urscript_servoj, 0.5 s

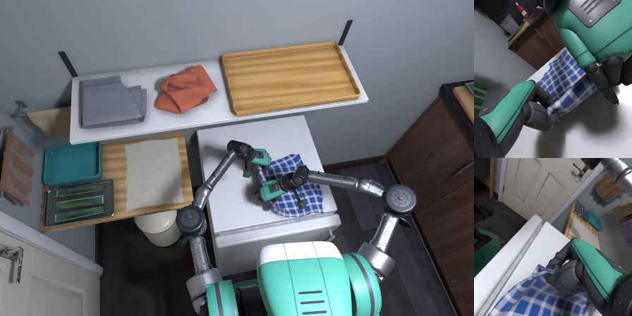R joints -58 135 60 111 127 -43 -44, 432 -50 92, 0 -1 -100, 1 100 -1, 2, tips 14 30 124, 21 46 124, 4 49 124, -12 47 121, -28 90 109. L joints 95 13 -87 57 116 -66 -54, 579 -54 92, 0 0 -100, 3 100 0, 1, tips 15 -34 124, 20 -50 125, 3 -50 125, -12 -47 122, -28 -90 109. Torso joints 231. Base. Camera 3 213 1360, 45 -13 -88, -19 -98 4
servoj([-1.0119, 2.3516, 1.0461, 1.9417, 2.2157, -0.7419, -0.7636]) # right
rq_move(249) # right
set_thumb([0.014, 0.030, 0.124]) # right
set_index([0.021, 0.046, 0.124]) # right
set_middle([0.004, 0.049, 0.124]) # right
set_ring([-0.012, 0.047, 0.121]) # right
set_little([-0.028, 0.090, 0.109]) # right
servoj([1.6588, 0.2251, -1.5239, 0.9951, 2.0184, -1.1549, -0.9422]) # left
rq_move(252) # left
set_thumb([0.015, -0.034, 0.124]) # left
set_index([0.020, -0.050, 0.125]) # left
set_middle([0.003, -0.050, 0.125]) # left
set_ring([-0.012, -0.047, 0.122]) # left
set_little([-0.028, -0.090, 0.109]) # left
set_torso([0.231])
set_base([0.000, 0.000, 0.0000])

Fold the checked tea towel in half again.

servoj([-1.0475, 2.4177, 1.0329, 1.9228, 2.1911, -0.6802, -0.7352]) # right
rq_move(255) # right
set_thumb([0.016, 0.039, 0.122]) # right
set_index([0.020, 0.042, 0.122]) # right
set_middle([0.004, 0.048, 0.124]) # right
servoj([1.6225, 0.2737, -1.5214, 1.0249, 2.0069, -1.1428, -0.9729]) # left
rq_move(255) # left
set_thumb([0.016, -0.044, 0.121]) # left
set_index([0.020, -0.044, 0.123]) # left
set_middle([0.004, -0.048, 0.124]) # left
set_base([0.000, 0.000, 0.0003])
